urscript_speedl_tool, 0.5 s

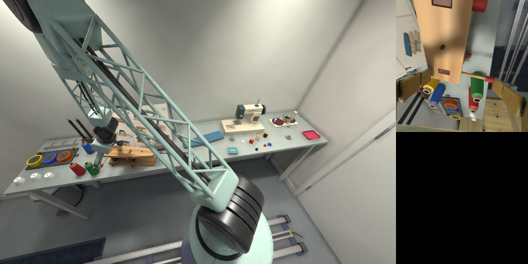R -614 737 521, -50 86 10, -4 9 -99, 163. Base. Camera 851, 0 70 71, 100 0 0

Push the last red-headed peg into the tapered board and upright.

speedl(in_tool([0.005, -0.001, 0.008, -0.04, -0.01, 0.04]), a=5)
rq_move(21)
set_base([0.000, 0.000, 0.000])
